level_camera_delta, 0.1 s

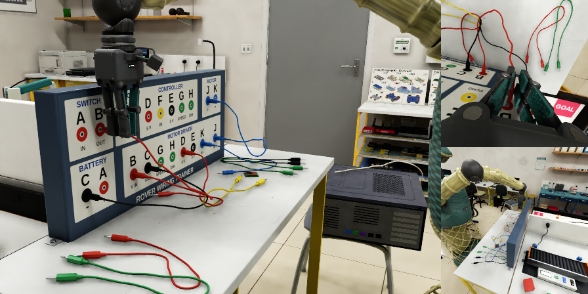R -189 166 785, 0 100 -1, -47 0 -88, 11. Camera 1233, 0 25 97, 100 -1 0

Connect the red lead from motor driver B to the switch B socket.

R494500504500500500489
